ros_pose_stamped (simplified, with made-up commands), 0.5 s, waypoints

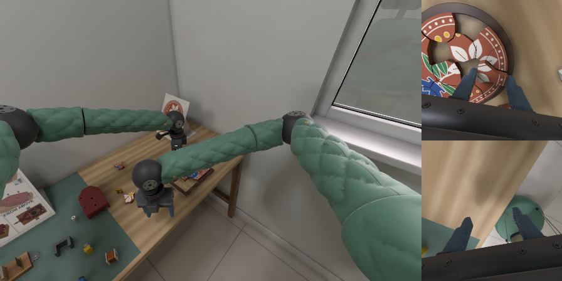R 516 107 834, 0 0 -100, -15 -99 0, 72. L 848 32 810, 0 0 -100, 99 -13 0, 51. Base. Camera 151 -14 1429, 78 -13 -61, -17 -99 0
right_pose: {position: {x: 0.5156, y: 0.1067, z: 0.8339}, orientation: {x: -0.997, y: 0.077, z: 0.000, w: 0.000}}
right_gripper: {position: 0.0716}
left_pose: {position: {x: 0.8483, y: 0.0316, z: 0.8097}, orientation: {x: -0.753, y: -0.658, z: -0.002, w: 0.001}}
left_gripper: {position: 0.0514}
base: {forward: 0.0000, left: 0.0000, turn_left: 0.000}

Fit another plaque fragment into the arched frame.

right_pose: {position: {x: 0.5156, y: 0.1068, z: 0.8339}, orientation: {x: -0.997, y: 0.077, z: 0.000, w: 0.000}}
left_pose: {position: {x: 0.8488, y: 0.0294, z: 0.8093}, orientation: {x: -0.753, y: -0.658, z: -0.002, w: 0.001}}
left_gripper: {position: 0.0418}
